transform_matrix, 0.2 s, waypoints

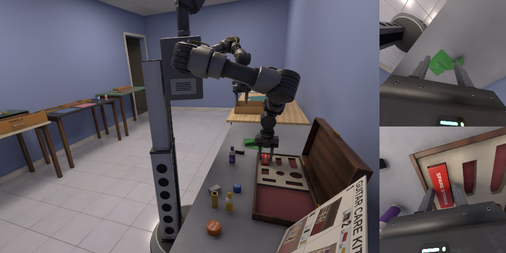R 449 -126 36, 0 0 -100, 95 -30 0, 42. L 400 280 252, 1 0 -100, 97 26 0, 59. Base. Camera 125 -1067 546, -7 95 -32, 100 5 -6
right matrix: 0.299 0.954 0.002 0.449 0.954 -0.299 0.000 -0.126 0.000 0.002 -1.000 0.036; gripper: 0.042
left matrix: -0.260 0.966 0.005 0.400 0.966 0.260 -0.001 0.280 -0.002 0.005 -1.000 0.252; gripper: 0.059
base: 0.000 0.000 0.000

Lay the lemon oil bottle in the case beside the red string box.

right matrix: 0.332 0.943 -0.007 0.445 0.943 -0.332 -0.014 -0.131 -0.015 -0.002 -1.000 0.055
